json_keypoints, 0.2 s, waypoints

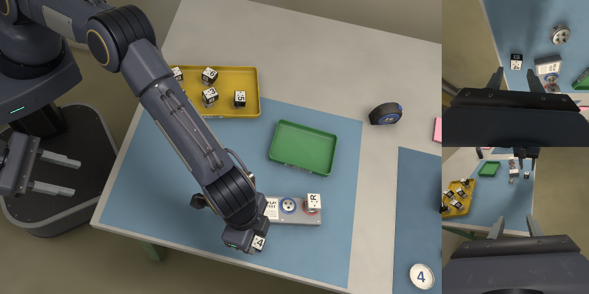R 455 136 157, 41 73 -55, 87 -49 0, 48. L 709 427 64, 26 22 -94, -63 78 0, 51. Camera 808 243 865, -36 24 -90, 46 89 6
{"right": {"points": [405.6, 48.4, 222.6, 425.9, 152.6, 157.2, 484.6, 119.2, 157.1]}, "left": {"points": [677.8, 400.2, 176.4, 686.9, 454.2, 63.8, 731.9, 398.8, 63.5]}}

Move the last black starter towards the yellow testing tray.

{"right": {"points": [405.9, 48.4, 222.5, 426.2, 152.5, 157.1, 484.9, 119.1, 157.0]}, "left": {"points": [678.8, 400.2, 156.5, 687.6, 454.1, 43.9, 732.8, 398.9, 43.6]}}
